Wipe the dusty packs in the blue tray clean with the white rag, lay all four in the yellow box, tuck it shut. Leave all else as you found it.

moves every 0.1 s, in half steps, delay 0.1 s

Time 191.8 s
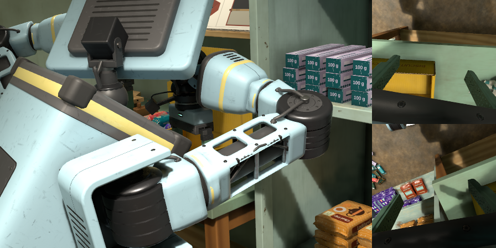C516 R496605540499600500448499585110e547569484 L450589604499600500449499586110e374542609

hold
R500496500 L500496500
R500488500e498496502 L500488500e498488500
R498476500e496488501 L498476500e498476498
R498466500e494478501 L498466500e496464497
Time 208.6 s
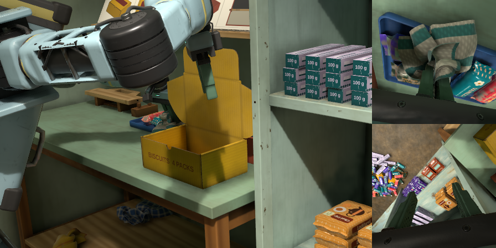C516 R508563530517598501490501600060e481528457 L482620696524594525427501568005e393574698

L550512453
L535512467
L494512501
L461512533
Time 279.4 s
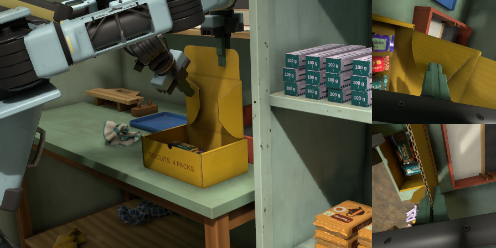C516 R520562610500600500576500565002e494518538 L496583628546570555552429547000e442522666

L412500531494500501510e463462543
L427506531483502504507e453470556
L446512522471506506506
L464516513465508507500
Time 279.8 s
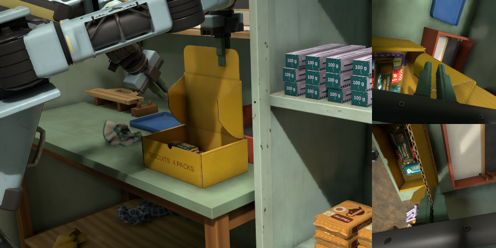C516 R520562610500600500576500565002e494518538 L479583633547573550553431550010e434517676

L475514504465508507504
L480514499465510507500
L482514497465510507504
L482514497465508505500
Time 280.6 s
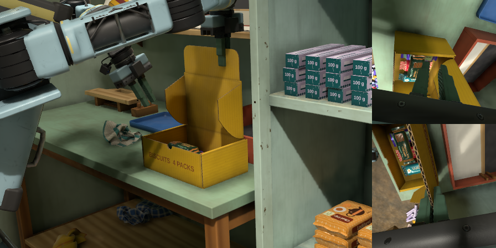C516 R520562610500600500576500565002e495518538 L469590633544590499566468569016e408529701

L487518482465510491500e440532525
L489520478465508489500e444538522
L491518476466508487500e447540518
L490520474466508485500e452544511
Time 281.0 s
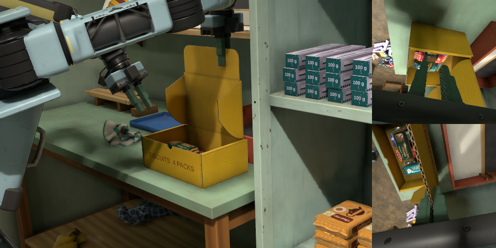C516 R520562610500600500576500566002e494518538 L466594629548583473569483570021e396536706

L490518472466508483503e454540509
L490520472466508483500e461538504
L492520474468508483500
L490518474468506483500
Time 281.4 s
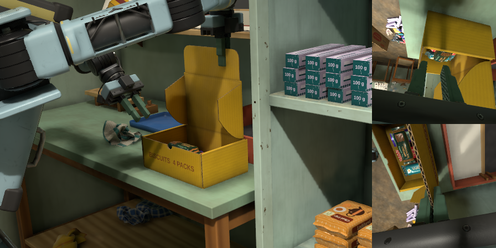C516 R520562610500600500576500565002e495518538 L464599623555567450572492569024e386545709

L490518474468506483500
L491514478472506486500
L492510485479506489500
L495506491489504492500
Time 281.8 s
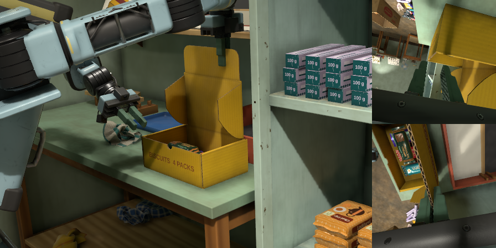C516 R520562610500600500576500565002e495518538 L462602618559547434575499566024e380553708

hold
hold
hold
L520512487
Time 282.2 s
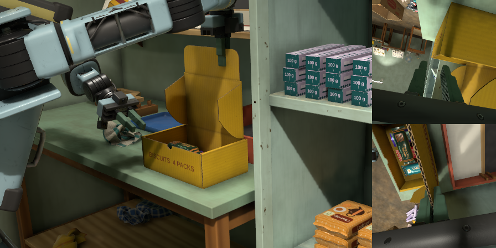C516 R520562610500600500576500565002e495518538 L462603617559542431576500565024e379555708

L536522475
L539524469
L533520471
L524518473
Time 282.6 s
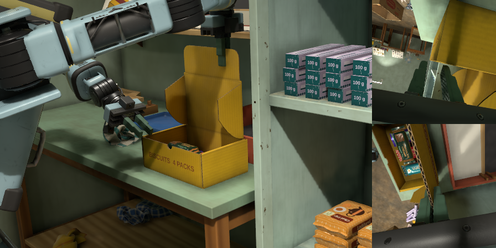C516 R520562610500600500576500565002e495518538 L468607612559542431576500565024e386561705

L520516477
L512510486
L505504495
hold
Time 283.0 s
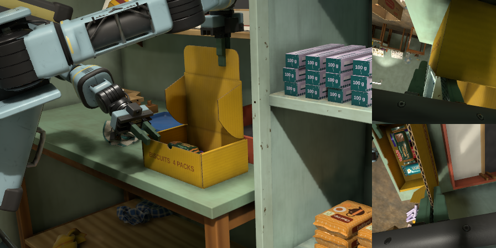C516 R520562610500600500576500565002e495518538 L472610607559542431576500565024e391567702

L500498500500500500476
hold
hold
L500500502
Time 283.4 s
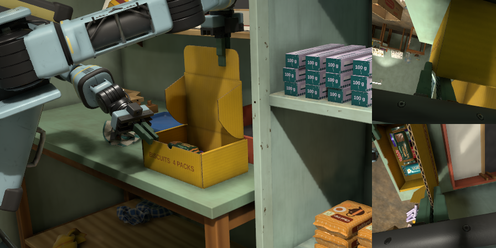C516 R520562610500600500576500565002e495518538 L472610607559542431576500565003e391567702

R500498502500500498500
R501500504507500491500
R505500507517500480500
R507500509522500473500
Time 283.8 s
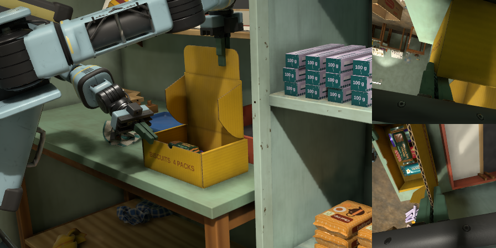C516 R520562610503600502576497565002e495518536 L472610607559542431576500565003e391567702

R506500511525500471500
R506502511525502469500
R509504509525502469500
R511506510527502468500
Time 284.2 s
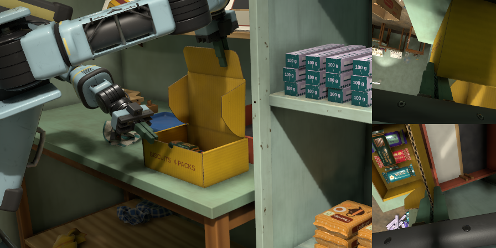C516 R521562612522596519572471563002e498518526 L472610608560542432576499566003e390567702

R515508510527502468500
R518512515525502469500
R523514520525502469500
R529520523523502469500
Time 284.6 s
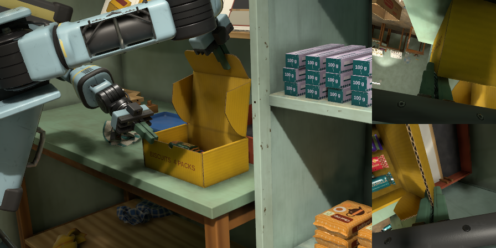C516 R523564614541583537563445554002e499520517 L472610608560542432576499566003e391567702

R534526527525502467500
R540534532525502467500
R542540533523502471500
R536538528518502474500
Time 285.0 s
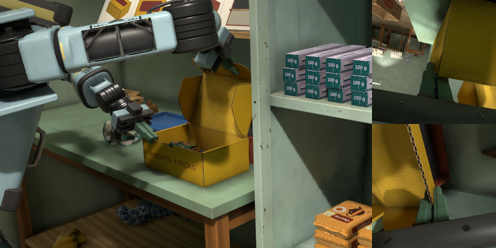C516 R530569620558564551548423541002e501528515 L472610608560542432576499565003e391567702

R527532522513502480500
R516520513508504487500
hold
hold
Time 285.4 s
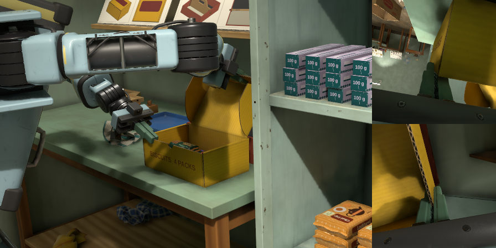C516 R535576624565549558537413532002e501537516 L473610608560543432575499566003e391567702

hold
R497486495489504508518e499464510
R491470491479504521538
R485464490476502525500
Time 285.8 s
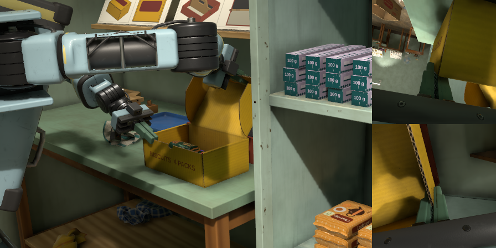C516 R535575624564552557540415534008e501535517 L472610608560543432575499566003e390567702

R483466489476502527538
R481466493475502529500
R476468496475500529529
R474470498475500531500
